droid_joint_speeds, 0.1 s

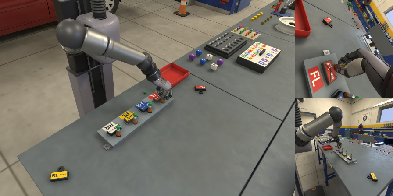R joints 129 27 48 122 67 39 -101, 450 22 904, 0 0 -100, 88 47 0, 8, tips 11 27 105, 21 48 106, 4 48 105, -9 36 47. Torso joints 713. Base. Camera 852 -548 1524, -49 55 -68, 72 69 4

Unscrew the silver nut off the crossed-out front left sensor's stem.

[-0.05, -0.55, 0.24, -0.04, 0.11, 1.26, 1.86, 0.84, -0.001, -0.016, 0.000, 0.001, 0.016, 0.000, 0.000, 0.016, 0.000, 0.000, 0.000, 0.000, 0.000, 0.000, 0.000, 0.00]
